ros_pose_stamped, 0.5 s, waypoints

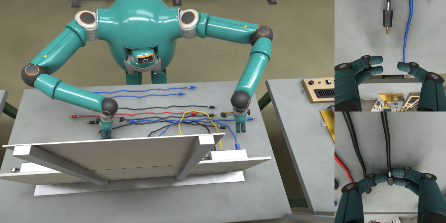R 472 -209 4, 9 -32 -94, 97 24 1, 8, tips 0 -14 129, 12 9 130, -12 14 131. L 487 471 59, 5 33 -94, -99 14 0, 27, tips 0 23 129, 12 -22 131, -12 -21 130. Base. Camera 825 58 931, -43 6 -90, 7 100 3
right_pose: {position: {x: 0.4719, y: -0.2085, z: 0.0040}, orientation: {x: 0.610, y: 0.774, z: -0.101, w: 0.137}}
right_gripper: {position: 0.0085}
right_thumb: {thumb_x: 0.0000, thumb_y: -0.0141, thumb_z: 0.1292}
right_index: {index_x: 0.0115, index_y: 0.0090, index_z: 0.1296}
right_middle: {middle_x: -0.0115, middle_y: 0.0138, middle_z: 0.1306}
left_pose: {position: {x: 0.4868, y: 0.4706, z: 0.0585}, orientation: {x: -0.647, y: 0.743, z: 0.112, w: 0.129}}
left_gripper: {position: 0.0271}
left_thumb: {thumb_x: 0.0000, thumb_y: 0.0225, thumb_z: 0.1294}
left_index: {index_x: 0.0115, index_y: -0.0218, index_z: 0.1310}
left_middle: {middle_x: -0.0115, middle_y: -0.0214, middle_z: 0.1305}
base: {forward: 0.0000, left: 0.0000, turn_left: 0.000}

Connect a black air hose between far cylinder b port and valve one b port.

right_pose: {position: {x: 0.4725, y: -0.1523, z: 0.0236}, orientation: {x: 0.609, y: 0.774, z: -0.102, w: 0.138}}
right_gripper: {position: 0.0000}
right_thumb: {thumb_x: 0.0000, thumb_y: -0.0001, thumb_z: 0.1202}
right_index: {index_x: 0.0115, index_y: -0.0010, index_z: 0.1238}
right_middle: {middle_x: -0.0115, middle_y: -0.0002, middle_z: 0.1236}
left_pose: {position: {x: 0.4870, y: 0.4706, z: 0.0589}, orientation: {x: -0.647, y: 0.743, z: 0.112, w: 0.130}}
left_gripper: {position: 0.0269}
left_thumb: {thumb_x: 0.0000, thumb_y: 0.0226, thumb_z: 0.1293}
left_index: {index_x: 0.0115, index_y: -0.0219, index_z: 0.1309}
left_middle: {middle_x: -0.0115, middle_y: -0.0215, middle_z: 0.1304}
base: {forward: -0.0001, left: 0.0000, turn_left: 0.000}
